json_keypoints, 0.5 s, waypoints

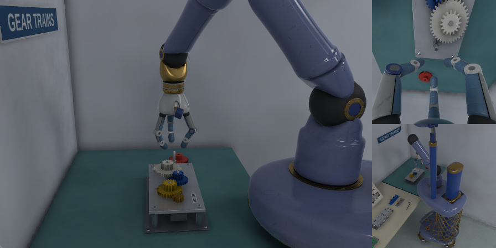R 449 -131 126, 0 -2 -100, 99 -13 0, 45, tips 0 -31 147, 26 15 146, -27 15 147. Base. Camera 256 740 478, 17 -93 -32, -98 -18 2
{"arm": {"points": [449.2, -128.8, 245.8, 416.8, -127.1, 125.8, 481.2, -135.8, 125.9], "thumb": [0.0, -30.7, 146.9], "index": [26.4, 15.0, 146.3], "middle": [-26.6, 14.9, 146.5]}, "base": [0.0, 0.0, 0.000]}

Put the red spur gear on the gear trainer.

{"arm": {"points": [461.9, -265.8, 177.0, 428.6, -260.7, 57.3, 492.5, -272.4, 56.6], "index": [27.0, 15.3, 146.2], "middle": [-27.0, 15.4, 145.8]}, "base": [0.2, 0.0, 0.000]}
